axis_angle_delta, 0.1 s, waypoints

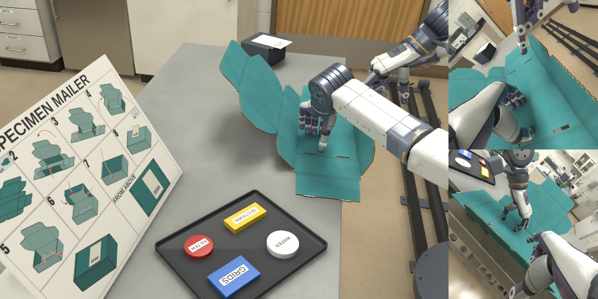R 456 16 872, 3 1 -100, 95 30 3, 75, tips 15 -12 123, 15 113 120, 6 44 75, -10 40 66, -21 39 60. L 583 123 798, 1 0 -100, -21 98 0, 50, tips 15 -15 125, 22 -80 125, 4 -80 125, -12 -80 122, -28 -82 109. Base. Camera 564 1031 1374, 23 -79 -57, -96 -28 0

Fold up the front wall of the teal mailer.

right position: 3.1 0.0 0.3; rotation: -0.04 0.35 0.94 4.5; gripper: 7.4; thumb: 0.0 -0.1 -0.1; index: 0.0 -0.5 0.2; middle: 0.0 0.0 0.0; ring: 0.0 0.0 0.0; little: 0.0 -0.1 0.0
left position: -0.1 0.2 -1.2; rotation: -0.33 0.59 -0.74 0.4; gripper: 4.9; thumb: 0.0 0.1 0.0; index: 0.0 0.1 0.0; middle: 0.0 0.0 0.0; ring: 0.0 0.0 0.0; little: 0.0 0.0 0.0
base: 0.0 0.0 0.0
